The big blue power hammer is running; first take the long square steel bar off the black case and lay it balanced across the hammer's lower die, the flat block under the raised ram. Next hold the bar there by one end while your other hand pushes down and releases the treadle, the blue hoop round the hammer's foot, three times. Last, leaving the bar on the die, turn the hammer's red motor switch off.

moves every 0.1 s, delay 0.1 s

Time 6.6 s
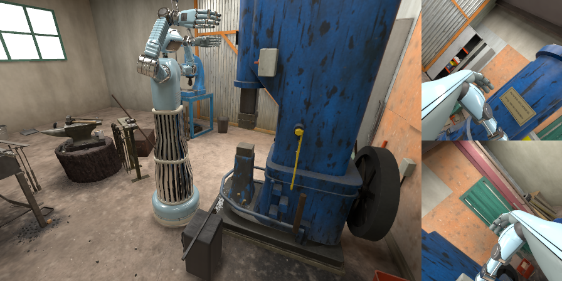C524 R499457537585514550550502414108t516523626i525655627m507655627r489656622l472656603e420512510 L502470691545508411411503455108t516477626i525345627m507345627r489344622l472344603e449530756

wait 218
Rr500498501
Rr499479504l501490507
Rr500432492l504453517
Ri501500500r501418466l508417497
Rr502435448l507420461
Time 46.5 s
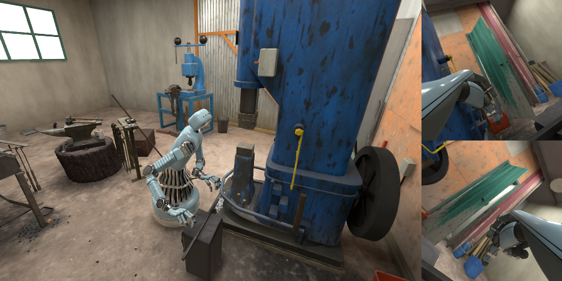C524 R465737466540574446566436460048t516557628i526621627m506621628r491563572l479561563e384704563 L504737556534574442439564546047t516443627i525379627m506379627r489378622l473375606e472747674

hold
hold
hold
hold
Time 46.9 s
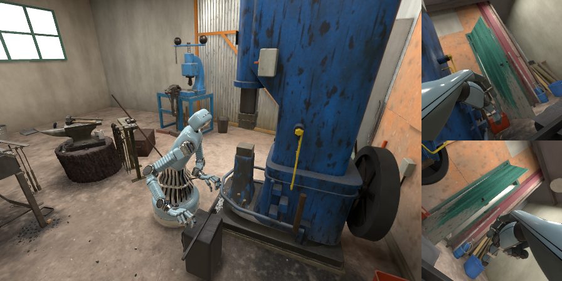C524 R465737466540574446566436460048t516557628i526621627m506621628r491563572l479561563e384704563 L504737556534574442439564546047t516443627i525379627m506379627r489378622l473375606e472747674

hold
hold
hold
hold
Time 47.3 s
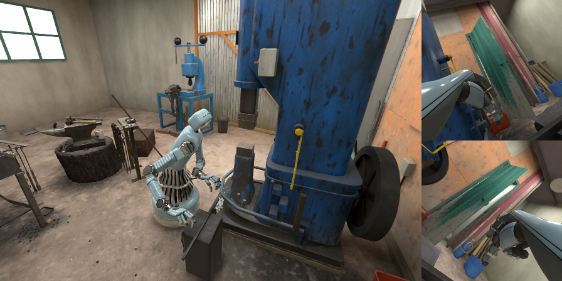C524 R465737466540574446566436460048t516557628i526621627m506621628r491563572l479561563e384704563 L504737556534574442439564546047t516443627i525379627m506379627r489378622l473375606e472747674

hold
hold
hold
hold
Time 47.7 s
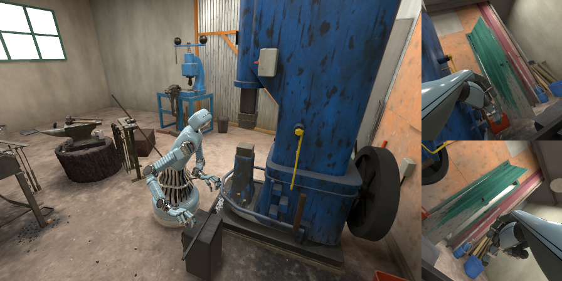C524 R465737466540574446566436460048t516557628i526621627m506621628r491563572l479561563e384704563 L504737556534574442439564546047t516443627i525379627m506379627r489378622l473375606e472747674

hold
R499508497499499500500 L499508497500498499500
R499518494 L498518494500495499500
R499524492499499499500 L498524492500493499500
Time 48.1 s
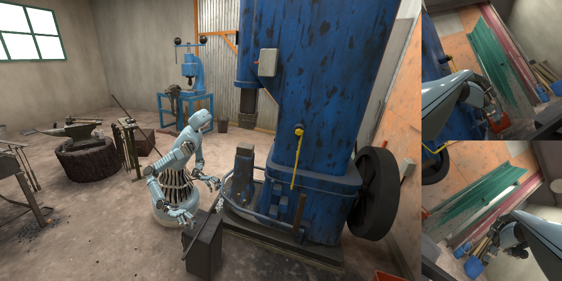C524 R465741465540574446566436462048t516557628i526621627m506621628r491563572l479561563e385706561 L504741554537574444437565544047t516443627i525379627m506379627r489378622l473375606e470747672

R498525491499498499500 L497525491500493499500e496499484
R498524491499498500500 L497523491500494499500e507498483
R498521493 L498520493500494500500e509497483
R499517494499499500500 L498517494500495500500e506497485
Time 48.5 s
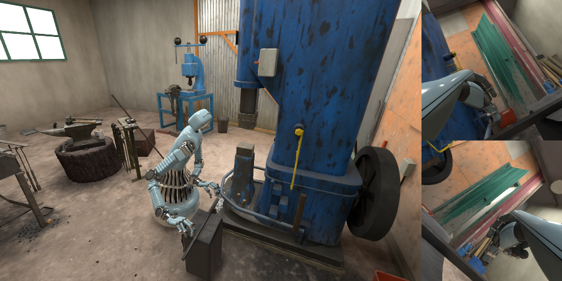C524 R464752461542572446566434464048t516557628i526621627m506621628r491563572l479561563e390711557 L503752551543573447434566537047t516443627i525379627m506379627r489378622l473375606e470746665

R499513495 L499514495501496500500e503497488
R499507498 L500508498501498500500
hold
hold
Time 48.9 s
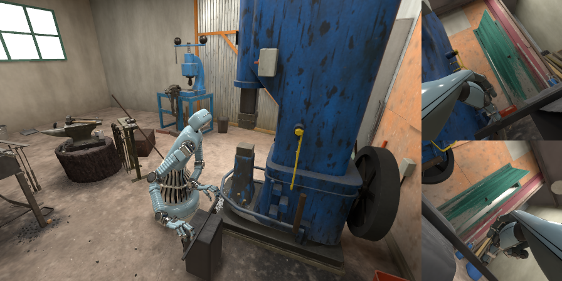C524 R464755460543572445567434465048t516557628i526621627m506621628r491563572l479561563e393713555 L503755550546573449433566535047t516443627i525379627m506379627r489378622l473375606e471745661

hold
hold
hold
hold
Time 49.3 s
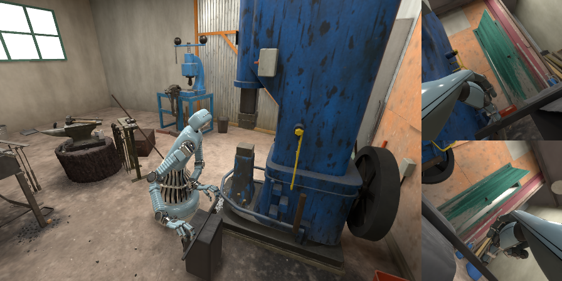C524 R464755460543572445567434465048t516557628i526621627m506621628r491563572l479561563e393713555 L503755550545573449433566535047t516443627i525379627m506379627r489378622l473375606e471745661

hold
hold
hold
hold
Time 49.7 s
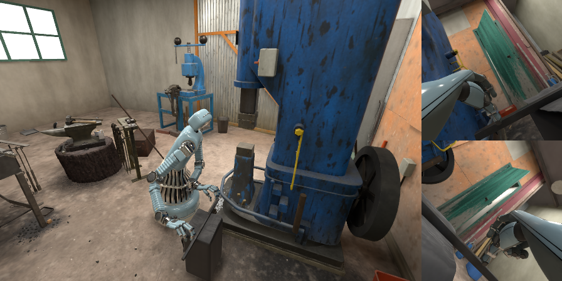C524 R464755460543572445567434465048t516557628i526621627m506621628r491563572l479561563e393713555 L503755550545573449433566535047t516443627i525379627m506379627r489378622l473375606e471745661

hold
hold
hold
hold
